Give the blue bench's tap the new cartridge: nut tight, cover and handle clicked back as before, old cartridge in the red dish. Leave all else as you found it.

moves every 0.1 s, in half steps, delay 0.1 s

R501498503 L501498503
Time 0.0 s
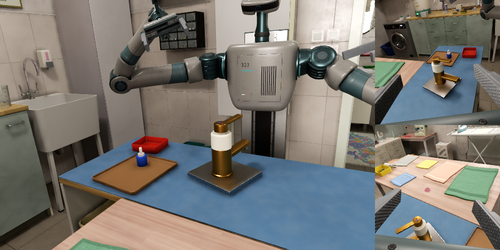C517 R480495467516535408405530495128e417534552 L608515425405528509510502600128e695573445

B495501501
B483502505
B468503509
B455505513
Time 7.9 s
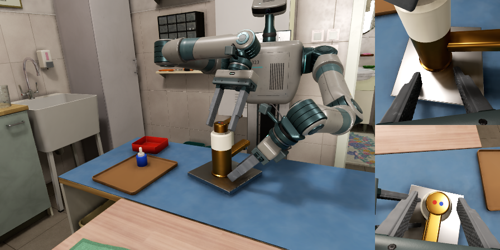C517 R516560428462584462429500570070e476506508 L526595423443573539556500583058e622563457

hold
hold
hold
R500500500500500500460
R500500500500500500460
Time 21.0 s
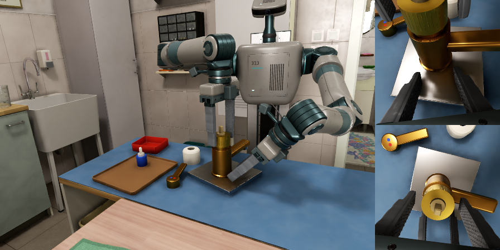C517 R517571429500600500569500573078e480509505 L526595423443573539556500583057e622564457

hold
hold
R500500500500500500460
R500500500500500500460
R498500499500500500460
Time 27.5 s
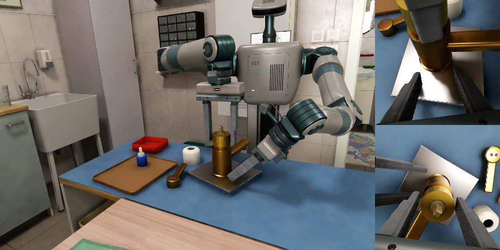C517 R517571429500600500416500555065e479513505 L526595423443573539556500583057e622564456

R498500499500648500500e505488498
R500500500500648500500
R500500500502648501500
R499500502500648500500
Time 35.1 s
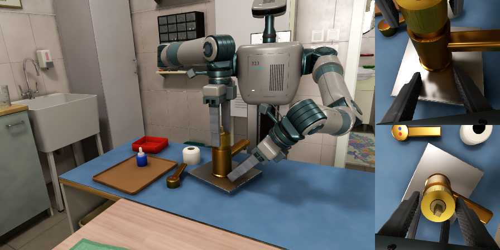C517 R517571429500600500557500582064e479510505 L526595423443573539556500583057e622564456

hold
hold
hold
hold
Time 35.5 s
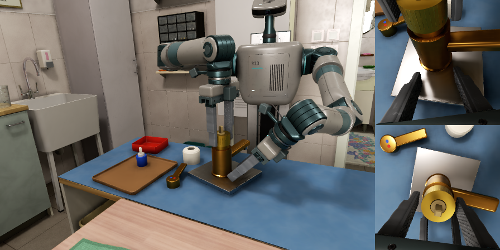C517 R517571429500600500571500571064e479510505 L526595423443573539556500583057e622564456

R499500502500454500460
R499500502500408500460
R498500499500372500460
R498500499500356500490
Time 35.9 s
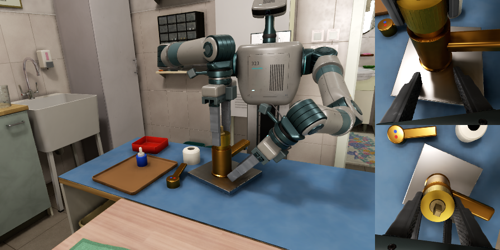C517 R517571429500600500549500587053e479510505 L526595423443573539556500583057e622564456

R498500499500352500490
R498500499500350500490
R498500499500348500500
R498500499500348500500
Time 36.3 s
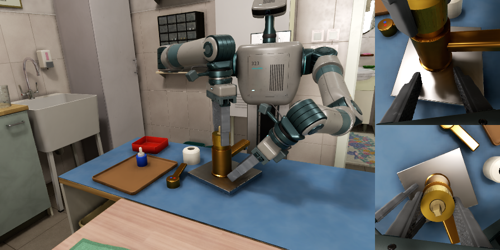C517 R517571429500600500470500595053e479512505 L526595423443573539556500583057e622564456

R499500497500348500500
R499500497500348500500
R499500497500348500500
R499500497500348500500
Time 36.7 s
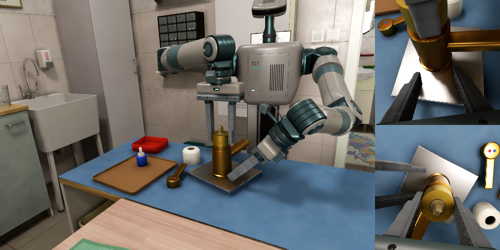C517 R517571429500600500409500542053e479513505 L526595423443573539556500583057e622564456

R499500497500350500500
R499500497500350500500
R499500497500348500500
R499500497500348500500
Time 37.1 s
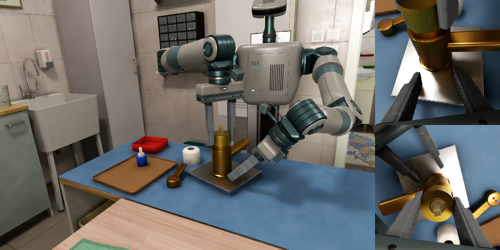C517 R517571429500600500408500461053e479514505 L526595423443573539556500583057e622564456

R499502497500348500500
R499502497500348500500
R501502498500348500500
R501502498500348500500
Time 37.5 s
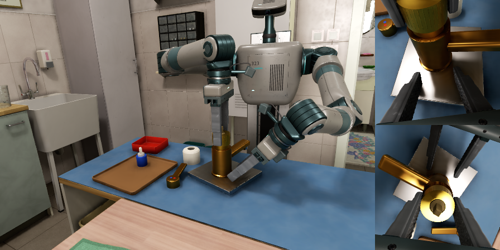C517 R517571429500600500467500406053e479515505 L526595423443573539556500583057e622564456

R501502498500348500500
R501502498500348500500
R501502498500348500500
R500502500500348500500
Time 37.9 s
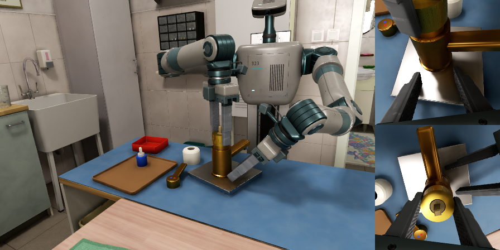C517 R517571429500600500548500412053e479516505 L526595423443573539556500583057e622564456

R500502500500350500500
R500502500500350500500
R500502500500348500500
R500502500500356500500
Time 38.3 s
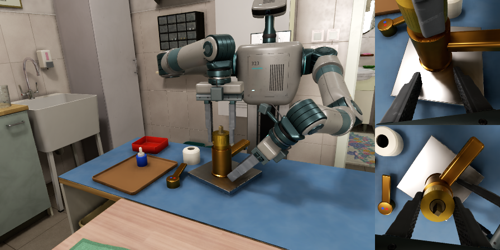C517 R517571429500600500597500475053e479516504 L526595423443573539556500583057e622564456

R500496500500394500500
R498492499
R498490499500474500500
hold
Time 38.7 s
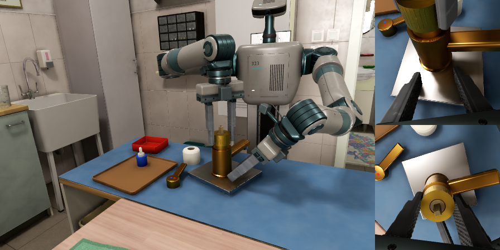C517 R517571429500600500596500530053e479517504 L526595423443573539556500583057e622564456

hold
hold
hold
R500496500500516500512
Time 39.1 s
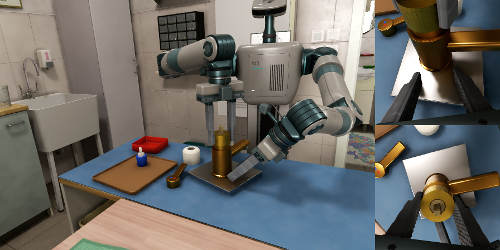C517 R517571429500600500595500532053e479517504 L526595423443573539556500583057e622565456

R499498502502536501500
R499504502502572501500
R500508500502606501500e504494499
R500506500500630500500e503494499
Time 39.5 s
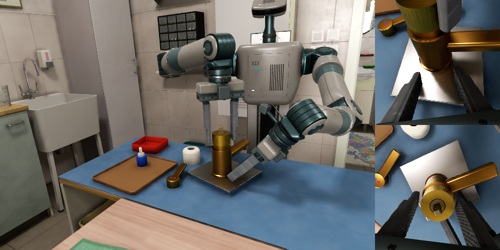C517 R517571429500600500600500509065e479516504 L526595423443573539556500583057e622564456

R498502499500642500500
R497502501500646500500
R498500499500648500500
R500500500500648500500
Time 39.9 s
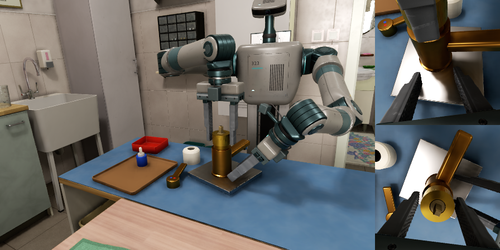C517 R517571429500600500578500437065e479515504 L526595423443573539556500583057e622564456

R500500500500648500500
R500500500500648500500
R500500500500648500500
R500500500500648500500
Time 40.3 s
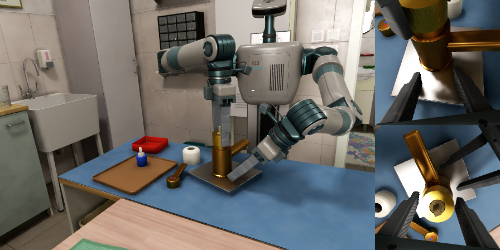C517 R517571429500600500508500400065e479515504 L526595423443573539556500583057e622564456

R498500499500648500500
R498500499500648500500
R498500499500648500500
R500500500500648500500
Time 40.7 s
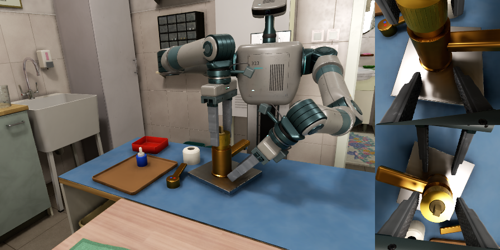C517 R517571429500600500433500426065e479514505 L526595423443573539556500583057e622564456

R500500500499648502500
R499500502500648500500
R500500500500648500500
R498502499500648500500
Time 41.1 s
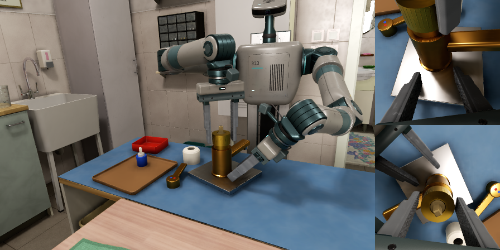C517 R517571429500600500400500498065e479514505 L526595423443573539556500583057e622564456

R498502499502648501500e508490496
R500500500502648501500
R500500500500648500500
R500500500499646502500
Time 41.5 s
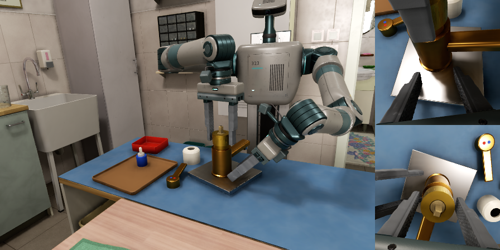C517 R517571429500600501430500571065e480512505 L526595423443573539556500583057e622564456

R497500501500646500500
R497500501500648500500
R500500500500648500500
R500500500500648500500
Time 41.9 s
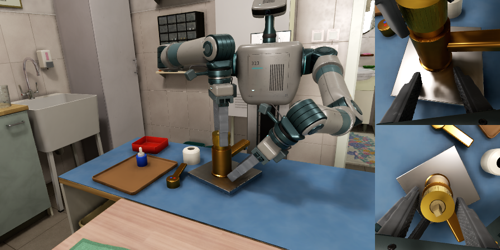C517 R517571429500600500503500600065e479511505 L526595423443573539556500583057e622564456

R500500500500640500500
R498500499500602500500
R498500499502560501500
hold
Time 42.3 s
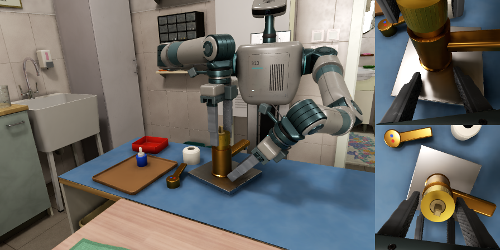C517 R517571429500600500566500575065e479510505 L526595423443573539556500583057e622564456

hold
R500500500500502500500
hold
hold
R500500500500454500460
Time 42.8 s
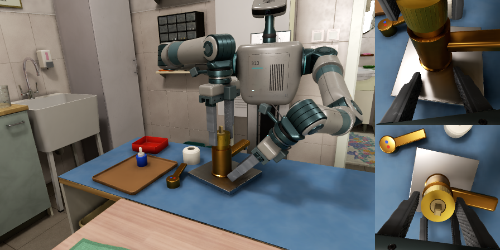C517 R517571429500600500571500570065e480509505 L526595423443573539556500583057e622564456

R500500500500408500460
R499502502501372498460
R498502499501358498490
R498502499501354498490
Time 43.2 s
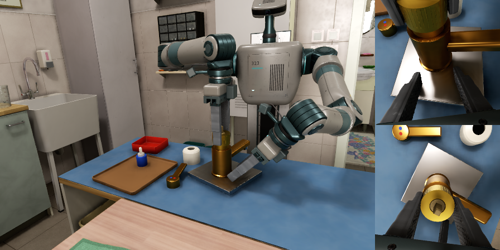C517 R517571429500600500540500591052e480510505 L526595423443573539556500583057e622564456

R498502499501352498490
R498502499501350498500
R498502499501350498500
R498502499501350498500
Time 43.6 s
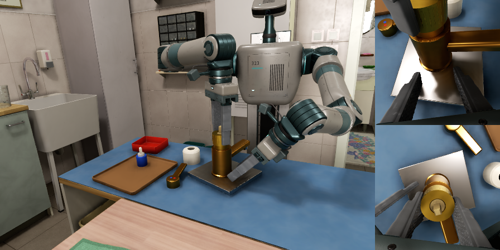C517 R517571429500600500462500592052e479512505 L526595423443573539556500583057e622564457

R498502499501350498500
R498502499501350498500
R499502497503350499500
R499502497503350499500
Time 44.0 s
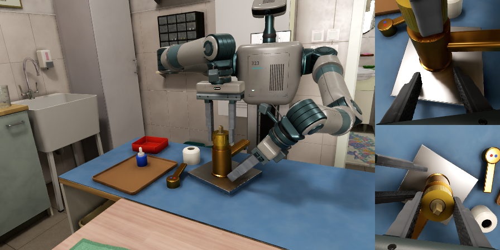C517 R517571429500600500406500535052e479513505 L526595423443573539556500583057e622564456

R499502497503352499500
R499502497502352501500
R499502497500350500500
R501502498500350500500
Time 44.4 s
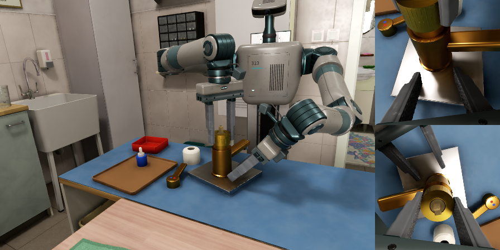C517 R517571429500600500411500455052e479514505 L526595423443573539556500583057e622564456

R501504498502350501500
R501504498502350501500
R501504498500350500500
R501504498500350500500
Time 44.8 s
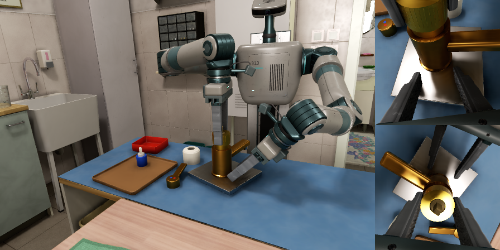C517 R517571429500600500472500404052e479515505 L526595423443573539556500583057e622564456

R500504500500350500500
R500504500500350500500
R500504500500350500500
R500504500500350500500
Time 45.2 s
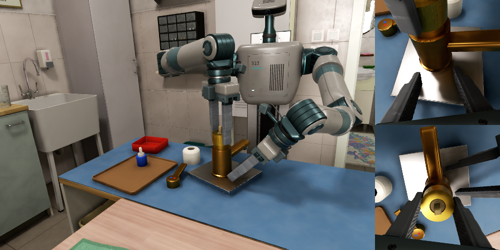C517 R517570429500600500552500414052e479516505 L526595423443573539556500583057e622564456

R500504500500350500500
R500504500500350500500
R500504500500358500500
R500498500500396500500
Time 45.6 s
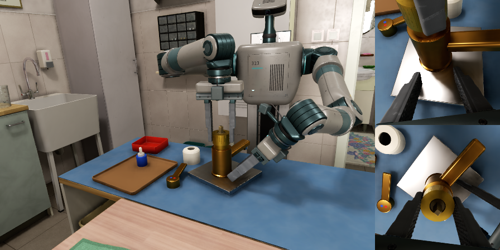C517 R517570429500600500598500480052e479516504 L526595423443573539556500583057e622564456

R500494500500440500500
R500492500
hold
hold
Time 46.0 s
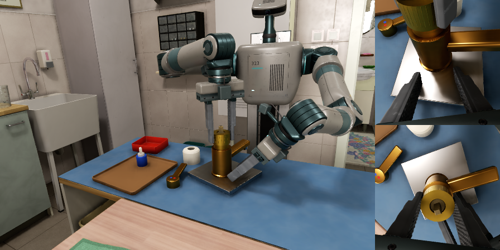C517 R517570429500600500597500524052e479516504 L526595423443573539556500583057e622564456

hold
hold
R498484499
R497466501500502500500
R497444501500512500500
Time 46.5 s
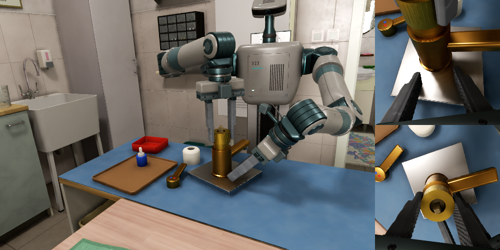C517 R517569429500600500597500525052e480516504 L526595423443573539556500583057e622564456

R496432505500524500500
R490430518500540500500
R480440533500554500500e478462522
R466462556500564500500e449468544
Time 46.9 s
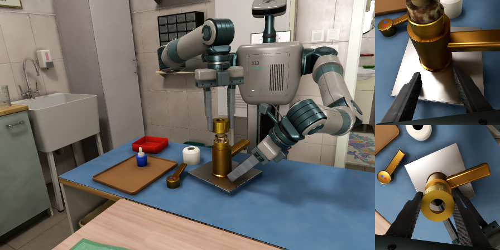C517 R516560430500600500599500515052e480511505 L526595423443573539556500583057e622564456

R453484575500570500500e431468559
R446506589503574499500e418480573
R442522596503574499500
R442534596503574499500
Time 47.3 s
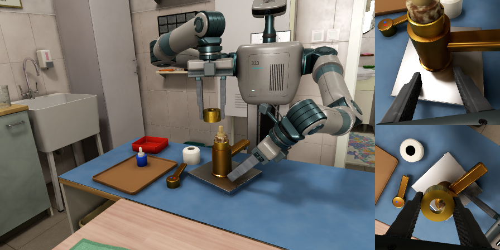C517 R510555440499600499598500478052e470505514 L526595423443573539556500583057e622564456

R444544597503574499500
R446552591501576498500
R449558588501576498500
R450566584503574499500
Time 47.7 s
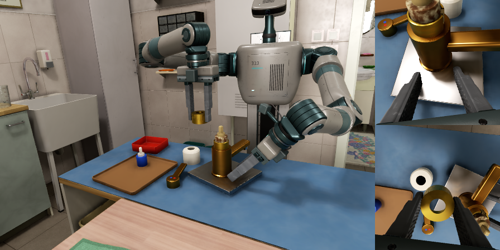C517 R501562455500600499581500441052e457507527 L526595423443573539556500583057e622564456

R453572581503574499500
R454578579502574501500e450532572
R457582576500574500500
R456584574500574500500
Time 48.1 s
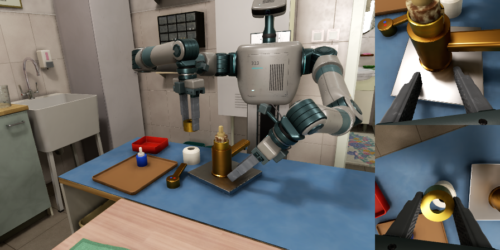C517 R494573469500600500550500413052e447513539 L526595423443573539556500583057e622564456

R458586572501574498500
R464584564503570499500e465554564
R472580552502564501500e474550550
R480572533502554501500e485540531
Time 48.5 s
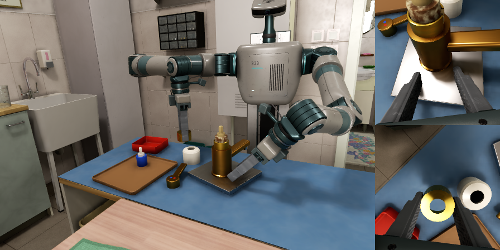C517 R487586480500600500512500401052e440520551 L526595423443573539556500583057e622564456

R489564520500544500500
R495550509500528500500
R499538504
R499522502500506500500
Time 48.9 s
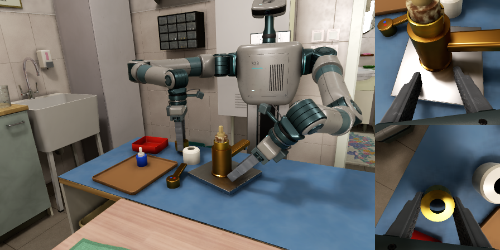C517 R484597485500600500485500401052e438526556 L526595423443573539556500583057e622564456

hold
R500504500
hold
hold
R500506500500500500519 L499534504
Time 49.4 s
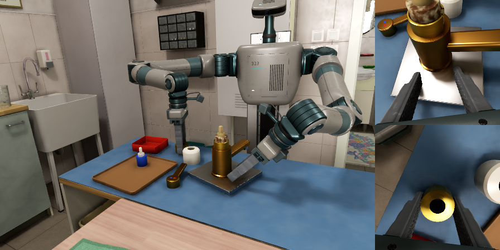C517 R484600485500600500482500402052e438527556 L526595423443573539556500583057e622564456

R500502500 L499536504
R500490500 L499538504
R501468498 L499542502
R501444496501508498500 L499544502
